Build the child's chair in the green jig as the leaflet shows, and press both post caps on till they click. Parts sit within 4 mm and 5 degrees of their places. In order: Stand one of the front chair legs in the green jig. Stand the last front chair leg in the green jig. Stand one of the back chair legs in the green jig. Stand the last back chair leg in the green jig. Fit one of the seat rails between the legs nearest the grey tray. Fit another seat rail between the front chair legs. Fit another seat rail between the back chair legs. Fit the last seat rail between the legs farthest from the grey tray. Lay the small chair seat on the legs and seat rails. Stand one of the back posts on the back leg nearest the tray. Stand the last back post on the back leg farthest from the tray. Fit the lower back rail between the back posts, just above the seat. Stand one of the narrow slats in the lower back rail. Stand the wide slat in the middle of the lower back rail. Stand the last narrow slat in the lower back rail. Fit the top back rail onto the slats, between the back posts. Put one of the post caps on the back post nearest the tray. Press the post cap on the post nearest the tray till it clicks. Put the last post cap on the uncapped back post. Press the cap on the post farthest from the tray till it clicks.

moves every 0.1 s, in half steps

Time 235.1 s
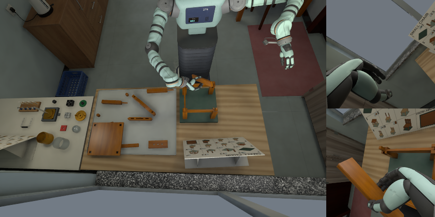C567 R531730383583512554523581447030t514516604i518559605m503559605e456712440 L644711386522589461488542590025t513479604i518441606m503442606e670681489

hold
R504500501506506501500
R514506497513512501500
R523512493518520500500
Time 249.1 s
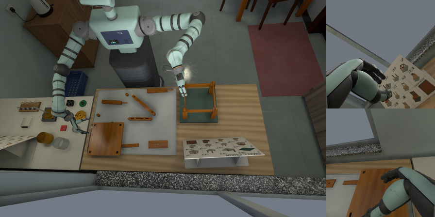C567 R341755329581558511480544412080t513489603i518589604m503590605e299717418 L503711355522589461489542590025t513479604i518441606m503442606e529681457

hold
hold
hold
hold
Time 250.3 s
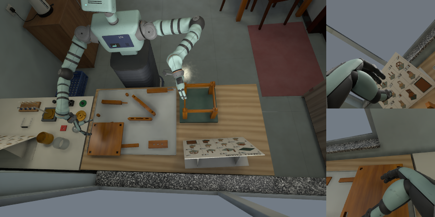C567 R340766328581558512481545413080t513489603i518589604m503590605e300730418 L502721355522590462489541591025t513479604i518441606m503442606e529689456

R500538502e491558498 L498538502e498528498
R499536504e489556496 L499536506e496526499
R499532504e489554496 L499530506498500500500e494518501
R499518504e487548495 L499520504e488506503
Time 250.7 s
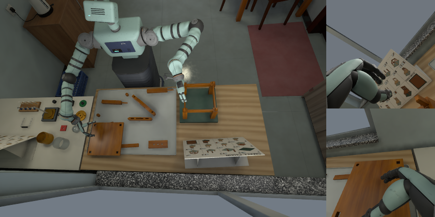C567 R340775328581558511480544413080t513489603i518589604m503590605e297742418 L502730355522590462489541590025t513479604i518441606m503442606e528693457

R499502504498500498500e491528498 L499504506
R498492502e500508498
hold
hold
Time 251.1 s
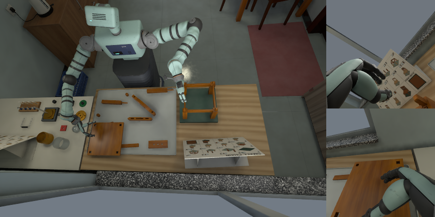C567 R340775328581558511480544412080t513489603i518589604m503590605e295746418 L502731355522590462489542590025t513479604i518441606m503442606e526692458

hold
hold
hold
hold
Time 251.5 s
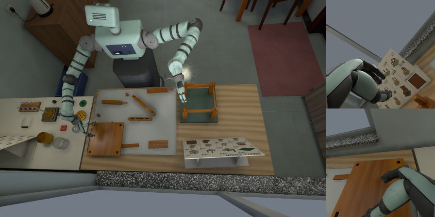C567 R340775328581558511481544412080t513489603i518589604m503590605e295746418 L502731355522590462489541590025t513479604i518441606m503442606e526692458

L499496504
hold
hold
hold
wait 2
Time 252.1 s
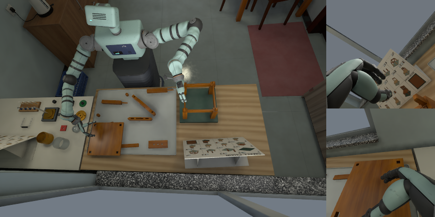C567 R340775328581558511481544412080t513489603i518589604m503590605e295746418 L502731355522590462489541590025t513479604i518441606m503442606e526692458

hold
hold
R485504499493496504500 L488500491500502502500t500501500m500499500
R468512495486492509500 L476502475501502506500t500507500i500494500m500493500e518580455
R450520487476488514500 L462504457503502512500t500512500i500488500m500488500
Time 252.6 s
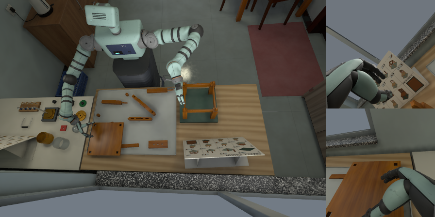C567 R335777327578562510483536408080t513489603i518589604m503590605e295747418 L498731351519591462488540591031t512482604i518439606m503439606e528700453

R432526483467484516500 L450508442504504516500t500516500i500484500m500484500
R422532481461482519500 L433510429506508517500t500518500i500482500m500482500
R420536481459482520500 L422512428506508517500t500518499i500482499m500482499
R436542488469486515500 L415516431504508520500t500516498m500484499
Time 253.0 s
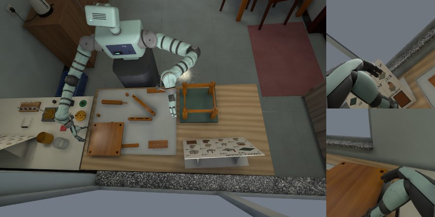C567 R318786322568573500493507400080t513489603i518589604m503590605e296750419 L483735335504594467488533594073t512503604i518417606m503418605e523720432

R459544493480492511500 L414520436505508523500i500491498
R483538498 L414526439505508523500i500496499
R498526502497500503500 L414528446505508523500
R501512504 L411530451506508525500
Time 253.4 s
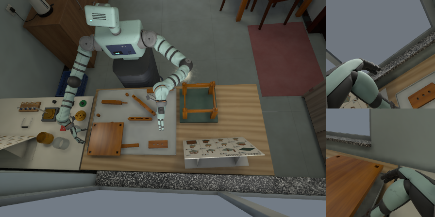C567 R314794321565576497495500400080t513489603i518589604m503590605e300752417 L462741322485595473489525596081t512510603i518411604m503410605e510729415

R501502504 L408534455506510527500
L407538462506510527500
L408542466508508527500
L407544472508508527500
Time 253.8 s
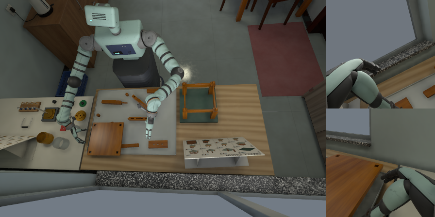C567 R314794321565576497495500400080t513489603i518589604m503590605e301752417 L440750313464592482492516598081t512510603i518411604m503410605e495735405

L407546478506508527500
L409550486506508527500
L410552494506508527500
L410556502506508527500
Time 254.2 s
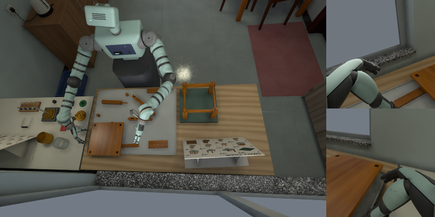C567 R314794321565576497495500400080t513489603i518589604m503590605e300752417 L418762310445583491497509600081t512510603i518411604m503410605e481743400

L412558510508508527500
L414560520508508527500
L419564525508508525500
L431570528505506523500
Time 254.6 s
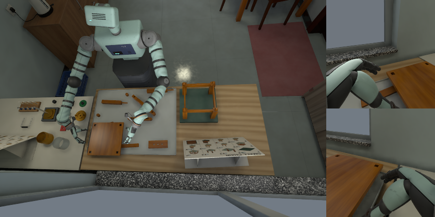C567 R314794321565576497495500400080t513489603i518589604m503590605e300752417 L398776315430572501503502600081t512510603i518411604m503410605e470751401

L447574527504504518500
L471570517502502510500
L490562509501502504500
L499548506
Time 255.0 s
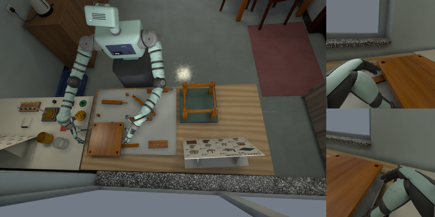C567 R314794321565576497495500400080t513489603i518589604m503590605e300752417 L392790317426567504505500600081t512510603i518411604m503410605e463759404

L503530503
L503512503
hold
hold
hold
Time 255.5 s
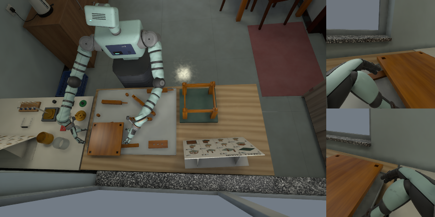C567 R314794321565576497495500400080t513489603i518589604m503590605e301752417 L392795318426567503505500600081t512510603i518411604m503410605e461760405

hold
hold
R505494505 L505496503
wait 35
Lm501501500
Li498500500m500513500
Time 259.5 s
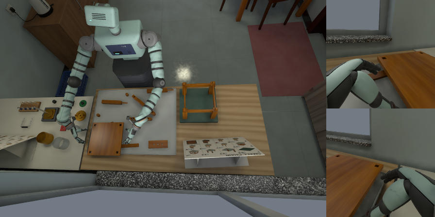C567 R315794321565576497495500400080t513489603i518589604m503590605e300752417 L393795318426567503505500600081t512510603i518411604m503410605e461760405

Li496500500m501540488
Li495500500m501547471
Lm502537461
Lm501517468
